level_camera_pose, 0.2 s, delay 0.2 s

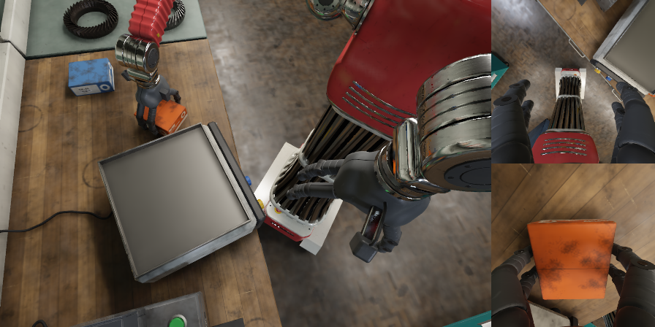R -212 697 465, 0 100 0, 46 0 89, 107, tips 18 -63 147, 18 61 147, -18 61 147, -18 -61 147. L 171 380 96, 0 100 0, -86 0 52, 126, tips 18 74 147, 18 -74 147, -18 -74 147, -18 74 147. Camera 729, 6 91 40, 100 -7 0
R447674366500600500546500589107t500500500i500500500m500500500r500500500 L543595274500600500414500552126t500500500i500500500m500500500r500500500

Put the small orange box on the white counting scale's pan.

R447674366500600500546500589097t500505500i500494500m500494500r500506500
